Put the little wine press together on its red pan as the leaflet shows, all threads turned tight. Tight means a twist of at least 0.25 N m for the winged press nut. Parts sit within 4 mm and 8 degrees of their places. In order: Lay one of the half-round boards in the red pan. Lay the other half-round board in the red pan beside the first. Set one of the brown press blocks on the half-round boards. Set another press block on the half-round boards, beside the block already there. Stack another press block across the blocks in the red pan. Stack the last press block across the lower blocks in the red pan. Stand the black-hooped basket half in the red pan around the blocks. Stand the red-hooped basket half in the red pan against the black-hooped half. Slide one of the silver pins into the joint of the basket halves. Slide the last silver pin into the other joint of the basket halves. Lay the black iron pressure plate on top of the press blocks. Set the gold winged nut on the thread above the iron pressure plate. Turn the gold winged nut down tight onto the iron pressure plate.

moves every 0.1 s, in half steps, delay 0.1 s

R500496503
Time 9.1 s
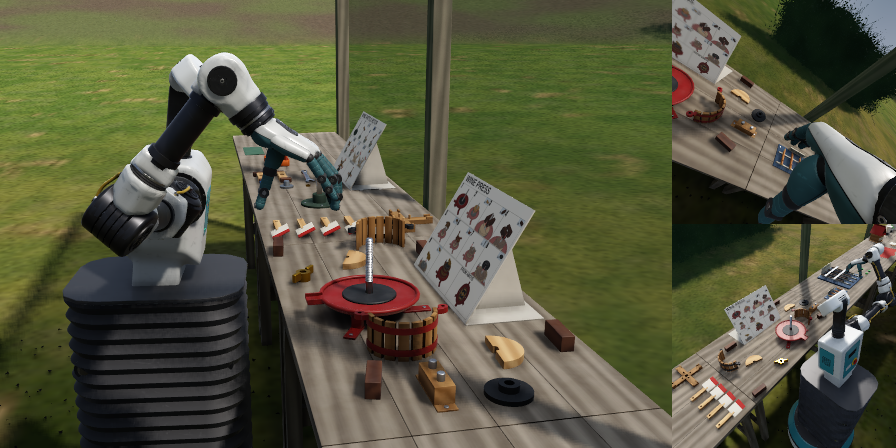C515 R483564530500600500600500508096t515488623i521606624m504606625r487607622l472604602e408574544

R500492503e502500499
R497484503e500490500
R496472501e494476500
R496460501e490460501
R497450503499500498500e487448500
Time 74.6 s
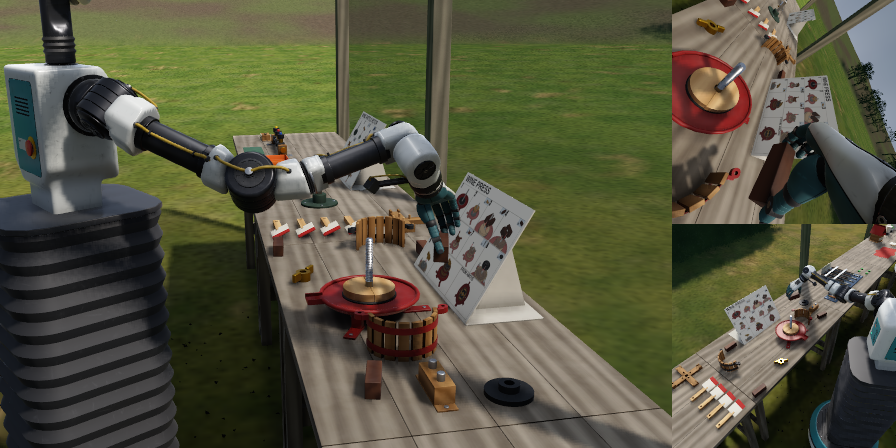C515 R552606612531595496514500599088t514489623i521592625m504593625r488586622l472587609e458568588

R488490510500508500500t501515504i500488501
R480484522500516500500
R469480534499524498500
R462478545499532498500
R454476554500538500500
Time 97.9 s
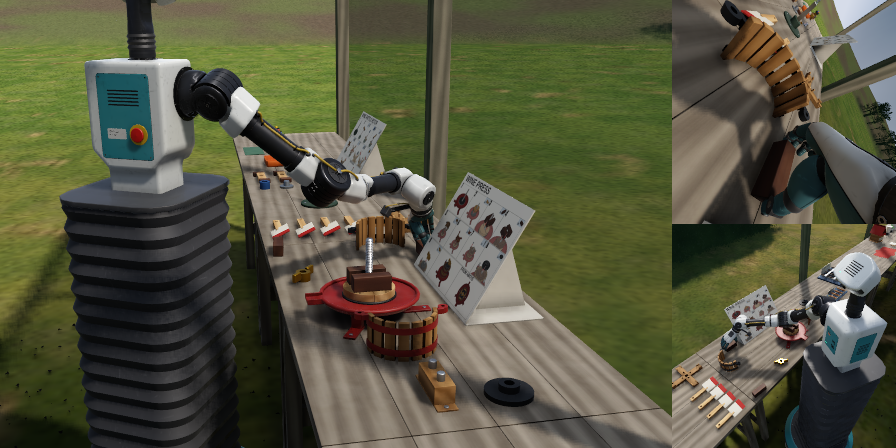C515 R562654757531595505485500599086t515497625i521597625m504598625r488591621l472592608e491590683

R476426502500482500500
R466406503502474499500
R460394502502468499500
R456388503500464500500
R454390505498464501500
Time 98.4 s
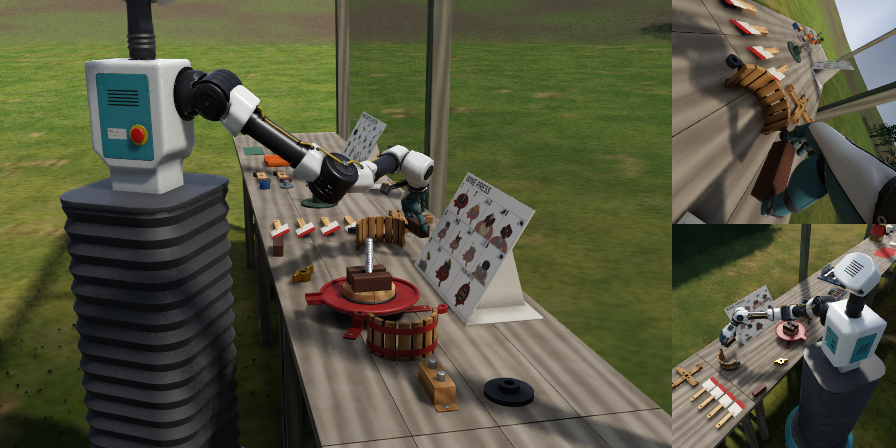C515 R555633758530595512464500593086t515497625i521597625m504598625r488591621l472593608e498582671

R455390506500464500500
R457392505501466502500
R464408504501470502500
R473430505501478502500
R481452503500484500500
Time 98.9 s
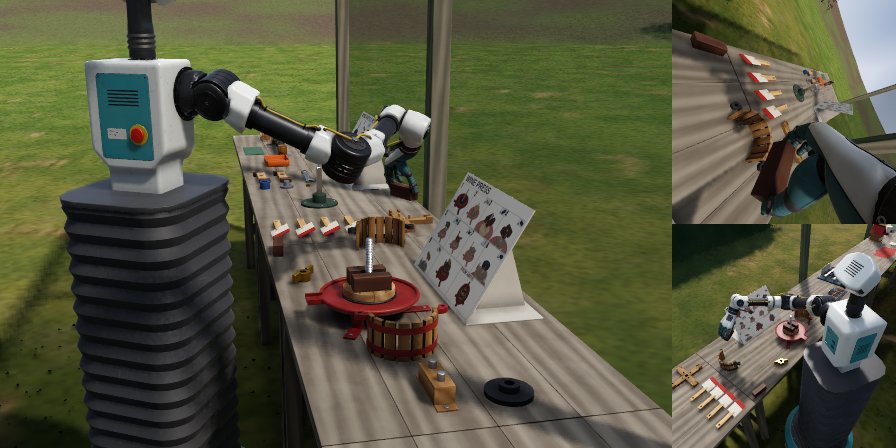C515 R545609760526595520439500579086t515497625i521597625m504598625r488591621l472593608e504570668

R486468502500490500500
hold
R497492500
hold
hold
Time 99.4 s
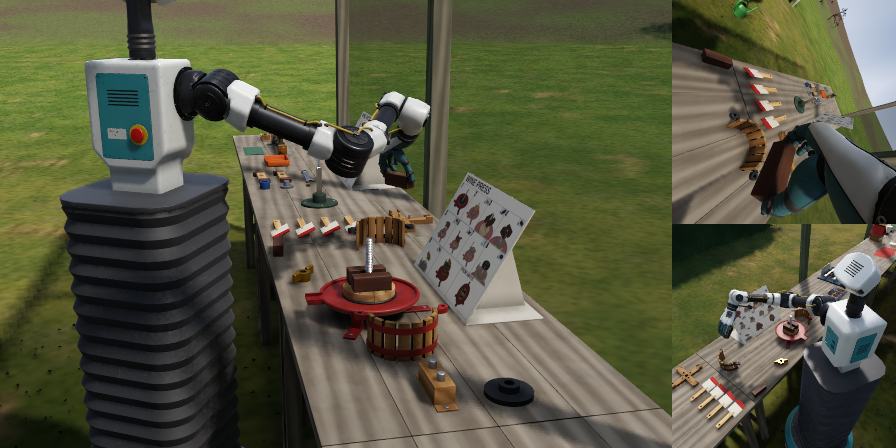C515 R543604760524595522434500575086t515497625i521597625m504598625r488591621l472593608e505569668

hold
hold
hold
R496498501
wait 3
B498501497
B492505487
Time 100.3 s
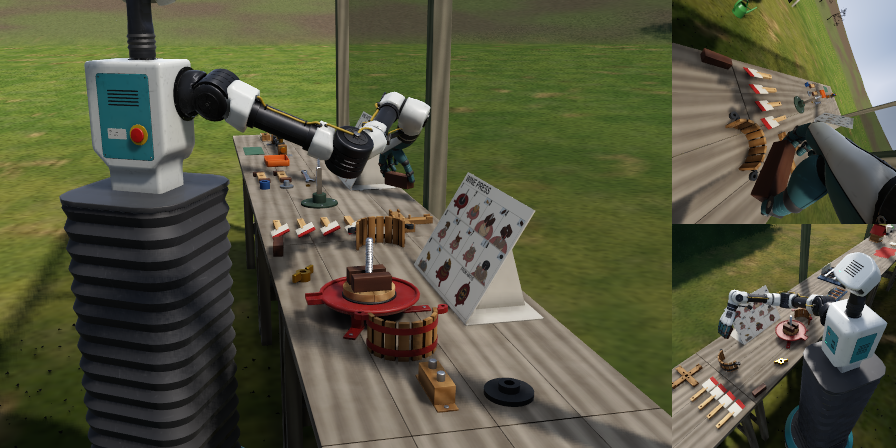C515 R543604760524595521435500576086t515497625i521597625m504598625r488591621l472593608e505569668

B483511472
B475518457
B467523444
B462528435
B458530428
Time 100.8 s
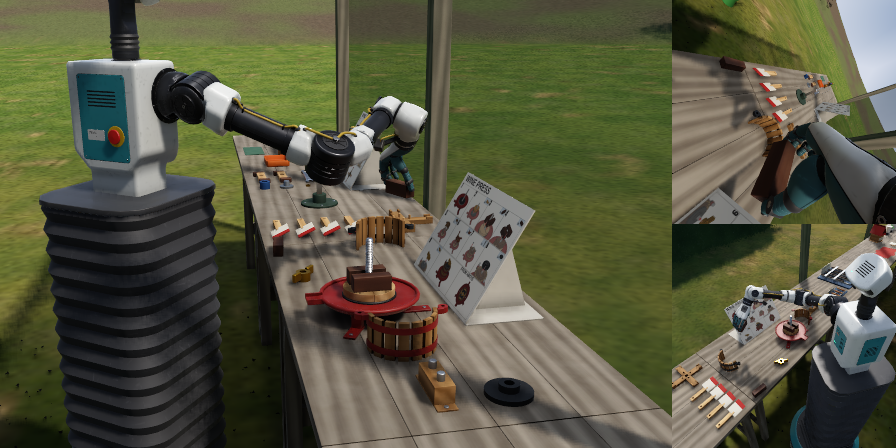C515 R538604724527595517448500585086t515497625i521597625m504598625r488591621l472593608e486568638

B457532425
B457532425
B459530428
B462527434
Rt502518501 B467523443
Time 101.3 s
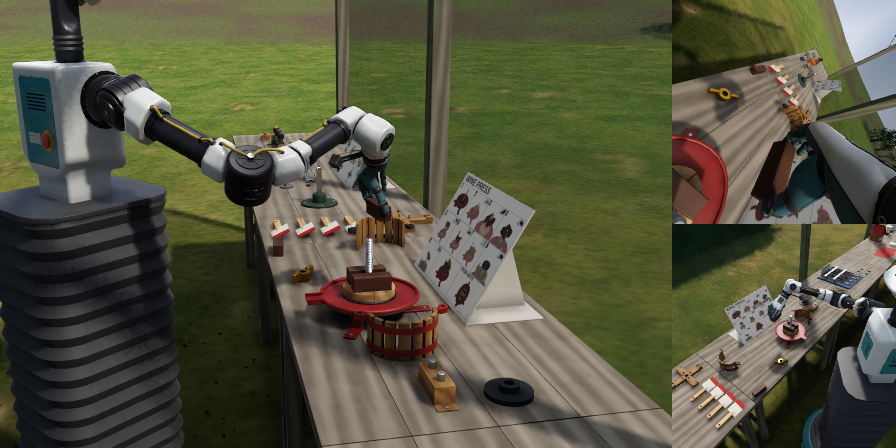C515 R519603668531595510472499596086t515497625i521597625m504598625r488591621l472593608e446569601

B474518456
B483512470
B492506485
hold
Rt499518502i500488502
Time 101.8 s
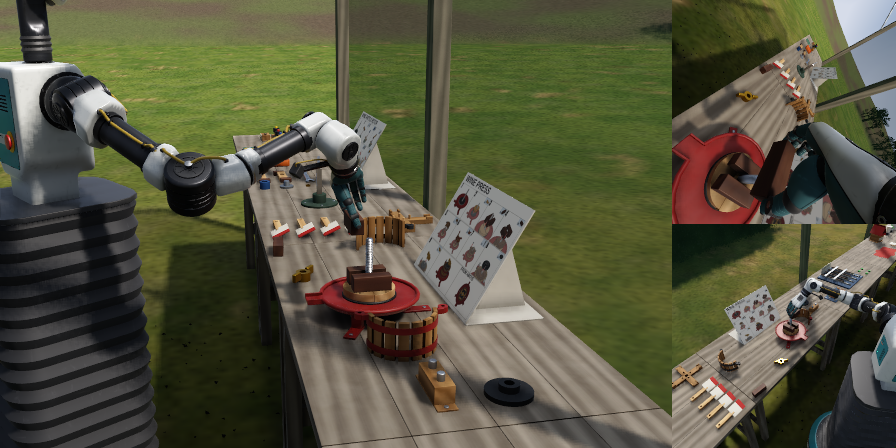C515 R508604649532595507482499598085t516497624i521597625m504597625r488591621l472593608e430570590

hold
hold
hold
hold
hold
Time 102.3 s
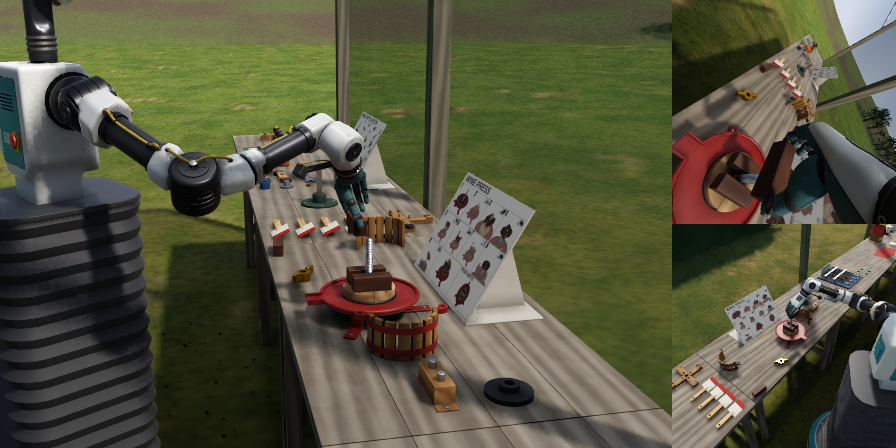C515 R509604649532595506481500598086t515497625i521597625m504597625r488591621l472593608e430569589

hold
hold
R499506498
R496518495498500501500
R496538495500502503500
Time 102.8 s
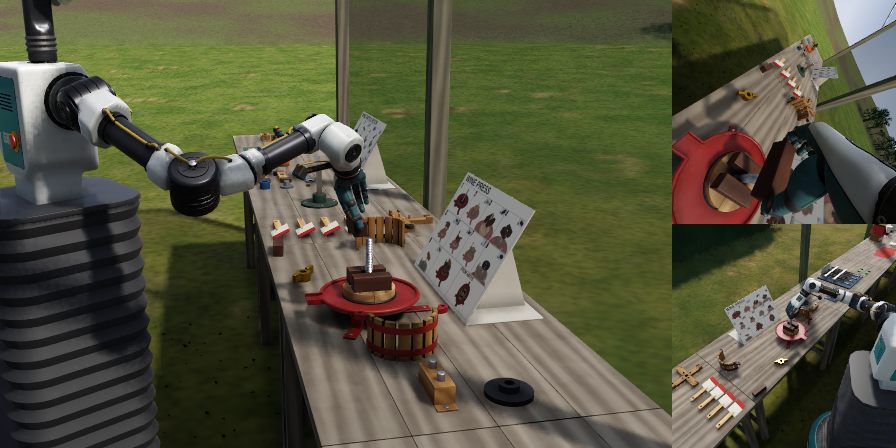C515 R509606649531595506481500598086t515497625i521597625m504597625r488591621l472593608e430570590

R495554497500502503500
R496566498
R497568500
R498554501
R497538503
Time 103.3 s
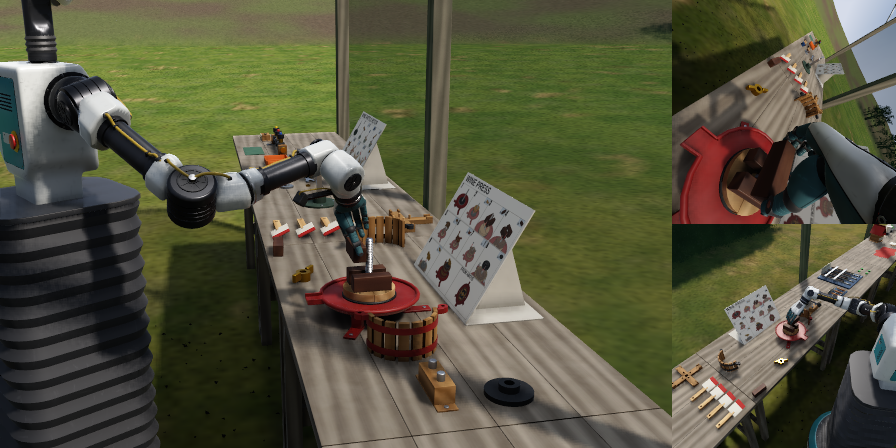C515 R509622648530595506482499598086t515497625i521597625m504597625r488591621l472593608e427577593

R500526500
R501522502
R503516503
R503510503
R501504502
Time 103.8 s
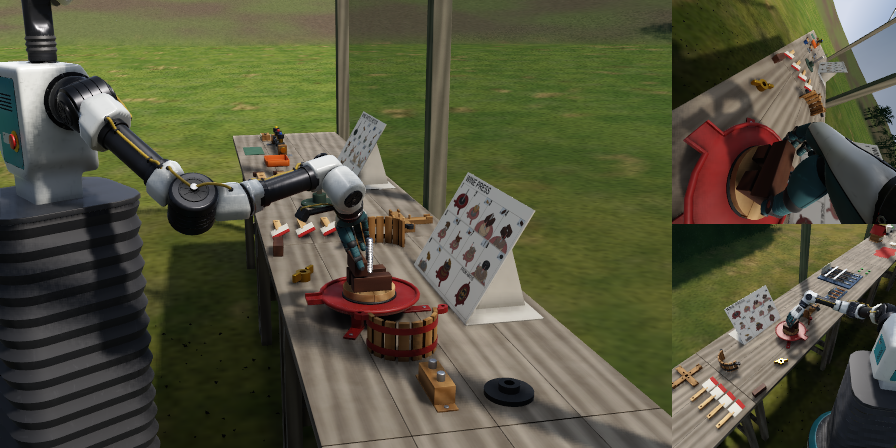C515 R510628649530595506482500598086t515497625i521597625m504597625r488591621l472593608e427581597

hold
hold
Rt500513501i500491501m500495500l500499501
Rt500504500i500497500m500498500l500500501
Rt500499500i500501500m500501500r500501500l500501500
Rt500497500i500503500m500503500r500504500l500503499
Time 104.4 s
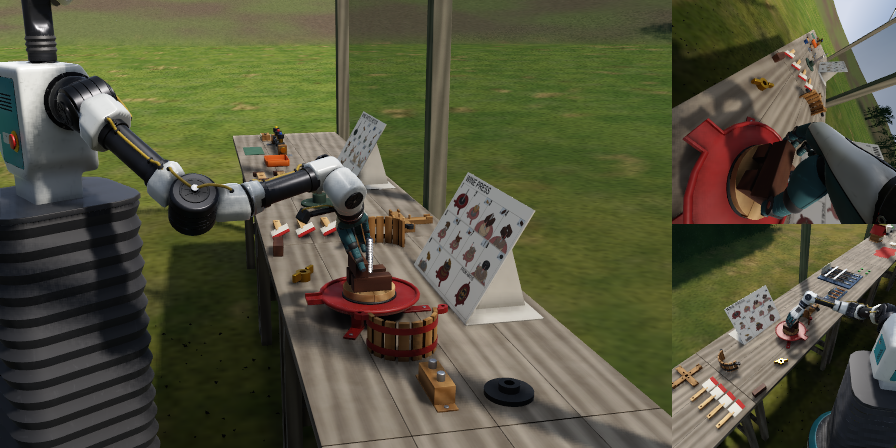C515 R510629649530595506482500598087t515495624i521597625m504598625r488591621l472592608e427581597

Rt500496500i500504500m500505500r500506500l500506497
Rt500490497i500510498m500511499r500515499l500514493
Rt500493498m500509499r500512499l500511494
Rt500495498r500510499
Rr500505499l499504498
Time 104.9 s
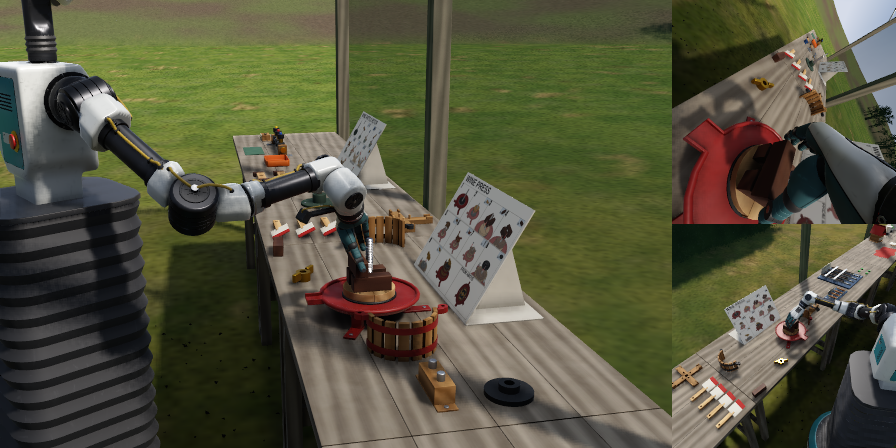C515 R510629649530595506482500598096t515486622i521608623m504609624r488606621l473603603e427581597

Rl499504498
R497492500
R497482500
R494472502
R484464509498508504500
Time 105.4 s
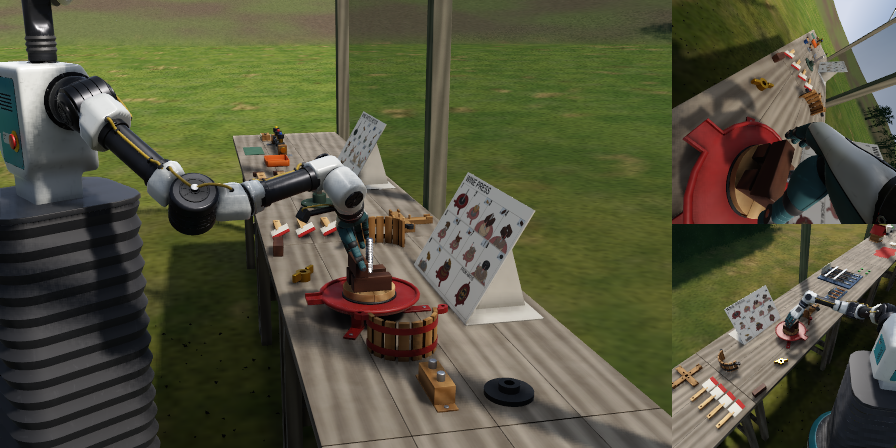C515 R510627649530595506482500598096t515485622i521609623m504609624r488610620l472606601e427580596

R470462515498516510500
R454478523499524514500
R442502531500530518500
R435524534501536520500
R435538534502538521500
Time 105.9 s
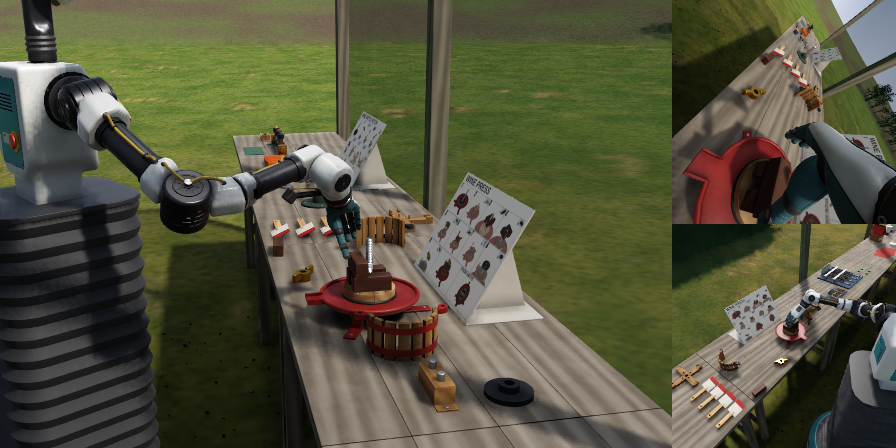C515 R500623654520598500501500600096t515485622i521609623m504609624r488610620l472606601e423579589

R436550533502536521500
R444552529503532519500
R457546523503524513500
R469538516502518509500
R482528510502510506500
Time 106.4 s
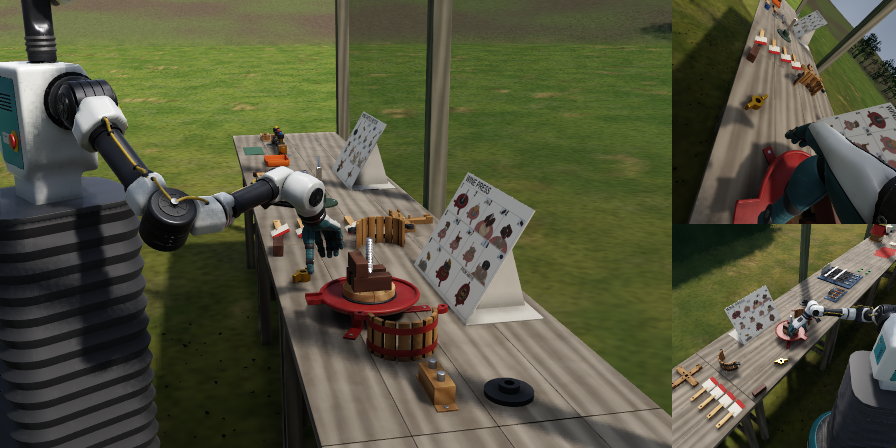C515 R485636661504600499529500596096t515485622i521609623m504609624r488610620l472606601e414589590

R491518505500504503500
R497510503
R497502503500500500500
hold
hold
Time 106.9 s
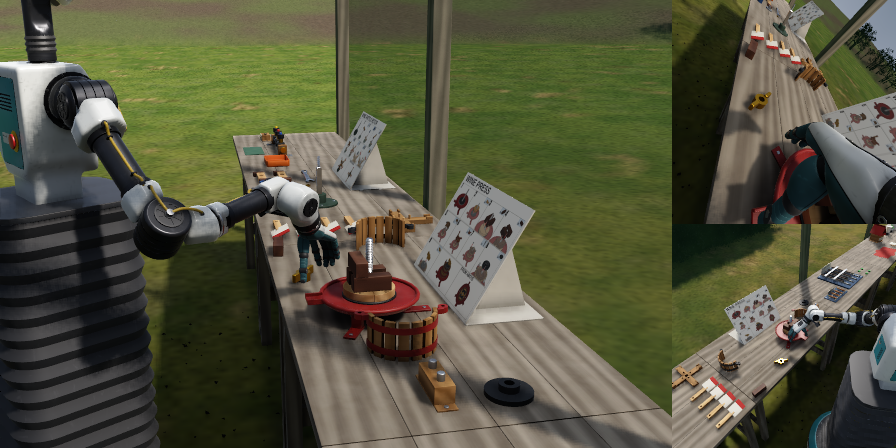C515 R484640662502600499532500595096t515485622i521609623m504609624r488610620l472606601e413591591

R498496501 B500500501
B503503508
B507508521
B512513536
B516518550
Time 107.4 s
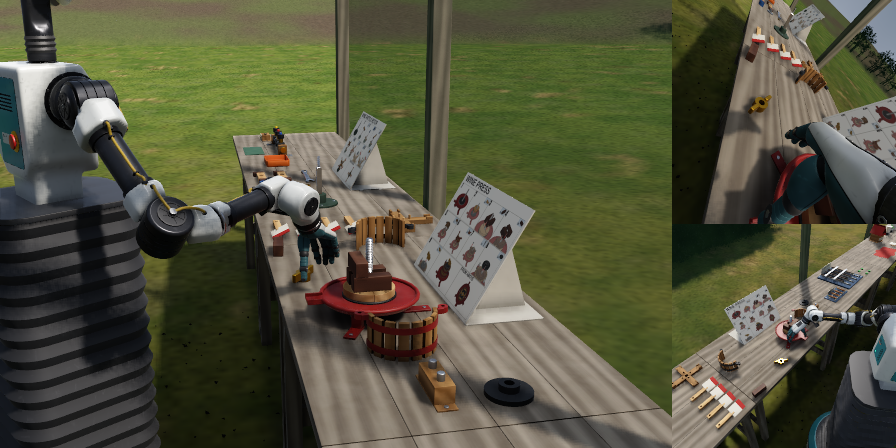C515 R484640669502600500528499596096t515485622i521609623m504609624r488610620l472606601e417592599

B520523562
B522526569
B524527574
B523527574
B523527573
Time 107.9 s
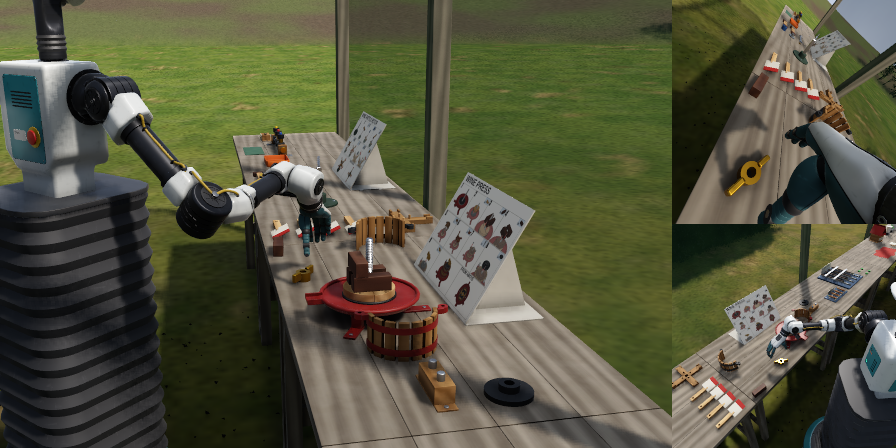C515 R478640722502600500505500600096t515485622i521609623m504609624r488610620l472606601e430592639

B521525566
B518521558
B514517546
B510511531
B505505515
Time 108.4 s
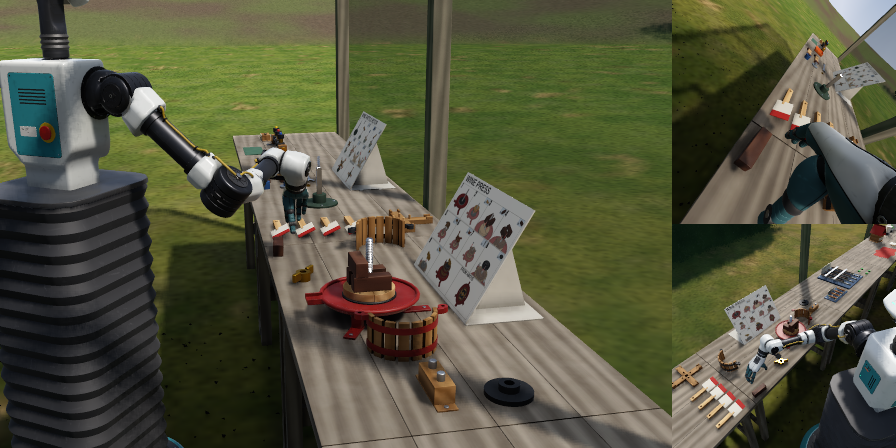C515 R462640765502600500483500599096t515485622i521609623m504609624r488610620l472606601e433591670

hold
hold
hold
hold
hold
